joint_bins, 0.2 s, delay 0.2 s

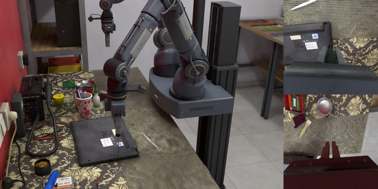R joints 0 3 -23 111 -20 60 -13, 341 -377 233, 0 0 -100, 0 -100 0, 8. L joints -6 29 -41 101 1 46 144, 418 398 139, 0 0 -100, 11 99 0, 26. Torso joints 498. Base. Camera 588 1452 747, -22 -89 -41, -97 23 1

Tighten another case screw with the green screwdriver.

128 128 128 128 128 128 128 20 131 130 131 128 128 125 122 0 128 128 128 128
